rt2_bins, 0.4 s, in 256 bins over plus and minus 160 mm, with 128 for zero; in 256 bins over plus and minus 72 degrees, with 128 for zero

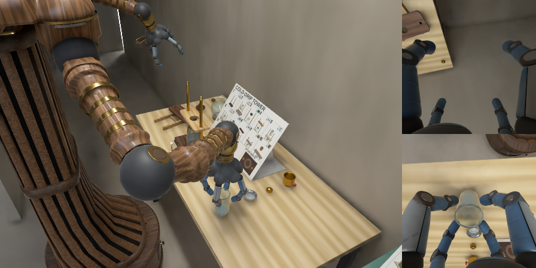R 471 -431 819, 0 0 -100, 71 71 0, 67, tips 0 -43 179, 44 0 179, 0 44 179, -43 0 179. L 558 490 1052, 45 24 -86, -65 75 -13, 178, tips 0 99 179, 99 0 179, 0 -99 179, -98 0 179. Base. Camera 91 -1104 1642, 32 75 -58, 92 -39 0

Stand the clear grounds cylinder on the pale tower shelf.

0 128 128 128 128 128 128 205 128 134 125 120 128 124 128 119 123 136 128 124 128 128 128 128 128 128 23 128 128 128 128 128 128 128 128 128 128 128 128 128 128 128
